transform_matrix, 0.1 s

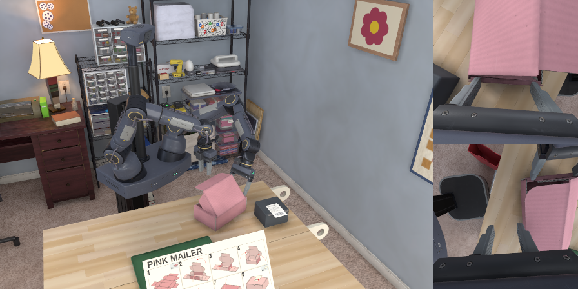R 434 26 178, 1 0 -100, 100 -3 1, 40. L 561 115 85, -1 -42 -91, -100 3 -1, 90. Base. Camera 1508 -1100 1120, -59 66 -46, 74 67 1
right matrix: 0.031 0.999 0.011 0.434 1.000 -0.031 0.000 0.026 0.000 0.011 -1.000 0.178; gripper: 0.040
left matrix: -0.029 -1.000 -0.005 0.561 -0.905 0.029 -0.424 0.115 0.424 -0.008 -0.906 0.085; gripper: 0.090
base: 0.000 0.000 0.000

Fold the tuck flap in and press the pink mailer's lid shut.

right matrix: 0.032 0.998 0.055 0.479 0.999 -0.031 -0.005 0.026 -0.004 0.055 -0.998 0.192
left matrix: -0.030 -0.999 -0.017 0.559 -0.913 0.034 -0.407 0.116 0.408 0.003 -0.913 0.072
